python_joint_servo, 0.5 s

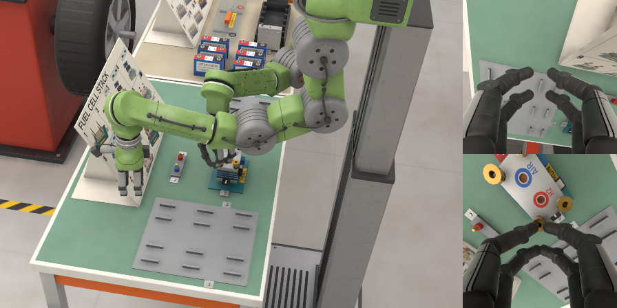R joints -55 -11 45 78 120 147 35, 304 115 100, 0 -1 -100, -77 63 -1, 5, tips 18 -9 145, 18 12 144, -18 5 144, -18 -5 144. L joints 12 -12 64 57 126 140 -144, 490 287 129, 0 0 -100, 21 -98 0, 17, tips 18 17 147, 18 -16 147, -18 -16 147, -18 16 147. Torso joints 835. Base. Camera 117 1385 1296, 8 -73 -67, -99 -16 5
right.servo_j([-0.954, -0.194, 0.782, 1.359, 2.101, 2.563, 0.603])
right.gripper.move(0.005)
right.move_thumb(0.018, -0.009, 0.145)
right.move_index(0.018, 0.012, 0.144)
right.move_middle(-0.018, 0.005, 0.144)
right.move_ring(-0.018, -0.005, 0.144)
left.servo_j([0.216, -0.206, 1.112, 0.987, 2.205, 2.435, -2.514])
left.gripper.move(0.017)
left.move_thumb(0.018, 0.017, 0.147)
left.move_index(0.018, -0.016, 0.147)
left.move_middle(-0.018, -0.016, 0.147)
left.move_ring(-0.018, 0.016, 0.147)
torso.move(0.835)
base.move(0.000, 0.000, 0.000)

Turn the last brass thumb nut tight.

right.servo_j([-0.934, -0.165, 0.679, 1.427, 2.121, 2.547, 0.925])
right.gripper.move(0.000)
right.move_thumb(0.018, 0.005, 0.139)
right.move_index(0.018, -0.009, 0.135)
right.move_middle(-0.018, -0.013, 0.134)
right.move_ring(-0.018, 0.013, 0.134)
left.servo_j([0.218, -0.201, 1.112, 0.982, 2.204, 2.436, -2.516])
left.move_ring(-0.018, 0.017, 0.147)
torso.move(0.834)
